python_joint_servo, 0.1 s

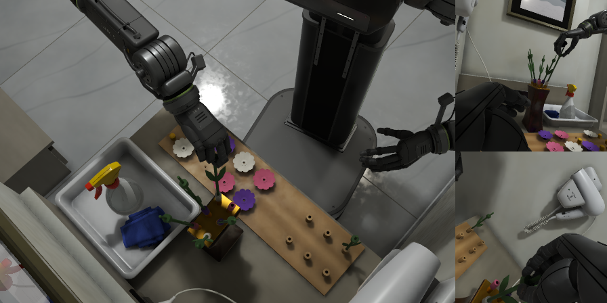R joints 76 52 -86 125 70 -41 -6, 440 -43 1082, 26 13 -96, 17 97 18, 8, tips 14 32 103, 18 53 104, 3 53 103, -8 34 56, -18 33 50. L joints -55 13 22 115 122 -62 -61, 196 200 925, 15 -87 -47, -91 6 -40, 81, tips 13 11 103, 17 -89 104, 3 -90 106, -11 -90 102, -24 -88 86. Torso joints 834. Base. Camera 687 201 1912, -29 -25 -92, -52 85 -6
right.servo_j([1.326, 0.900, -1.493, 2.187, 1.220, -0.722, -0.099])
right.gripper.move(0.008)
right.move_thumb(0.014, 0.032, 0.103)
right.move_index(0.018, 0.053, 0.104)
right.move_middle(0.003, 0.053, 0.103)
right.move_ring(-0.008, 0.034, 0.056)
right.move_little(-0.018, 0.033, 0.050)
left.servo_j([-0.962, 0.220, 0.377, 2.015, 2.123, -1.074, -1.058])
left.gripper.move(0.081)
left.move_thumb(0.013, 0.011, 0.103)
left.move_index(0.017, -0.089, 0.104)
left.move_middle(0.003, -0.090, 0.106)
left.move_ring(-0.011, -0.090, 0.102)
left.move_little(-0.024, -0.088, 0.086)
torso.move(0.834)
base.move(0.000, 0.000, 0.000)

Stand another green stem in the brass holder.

right.servo_j([1.310, 0.892, -1.501, 2.179, 1.187, -0.713, -0.094])
right.gripper.move(0.000)
right.move_thumb(0.014, 0.041, 0.100)
right.move_index(0.018, 0.048, 0.103)
right.move_middle(0.003, 0.048, 0.102)
